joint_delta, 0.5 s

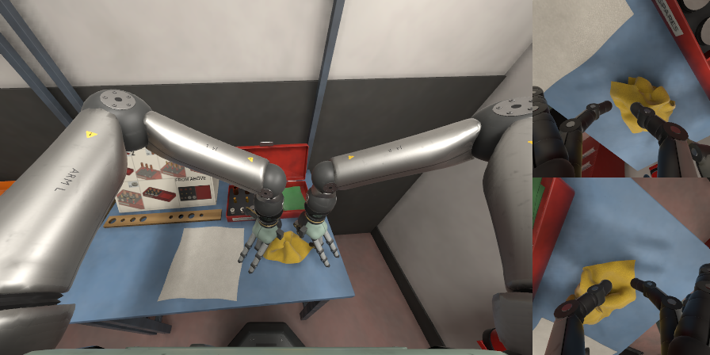R joints 106 29 -126 119 -59 -1 -47, 427 -145 64, 0 0 -100, -73 -68 0, 26, tips 0 -23 145, 23 103 129, 0 21 147, -23 98 133. L joints 103 6 -117 111 -63 4 -29, 408 -5 81, 0 1 -100, 75 -66 0, 26, tips 0 22 145, 23 -103 129, 0 -21 146, -23 -103 129. Torso joints 791. Base. Head 0 45. Camera 137 -1 670, 70 0 -71, 0 -100 0

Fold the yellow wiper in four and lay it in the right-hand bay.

R494497499499503494497501t500500500i500499500m500500501r500504496 L495497496499502495494501t500500500i500501500m500499500r500500501 B500500500
